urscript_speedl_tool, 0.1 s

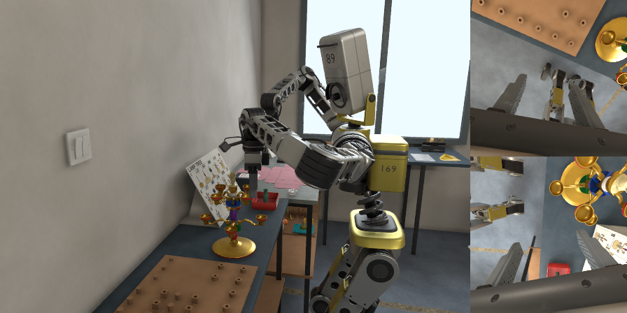R 126 322 1309, 0 100 0, -100 0 -5, 79. L 50 342 994, 0 100 0, 9 0 100, 62. Base. Camera 674, 0 24 97, 100 1 0

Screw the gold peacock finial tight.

halt
